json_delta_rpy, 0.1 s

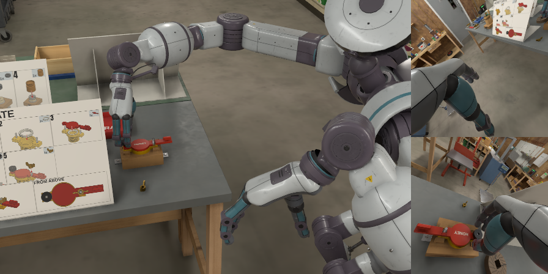R 838 -96 89, 2 4 -100, 11 99 4, 32, tips 21 32 153, 34 84 155, 9 84 154. L 479 495 265, 0 0 -100, -100 0 0, 119, tips 21 14 152, 30 -130 154, 6 -130 154. Base. Camera 606 1170 925, -1 -83 -55, -100 1 0

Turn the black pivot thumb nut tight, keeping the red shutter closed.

{"right": {"position": {"x": 0.3, "y": -0.4, "z": -0.6}, "rotation": {"roll": -0.1, "pitch": -0.1, "yaw": 10.6}}}
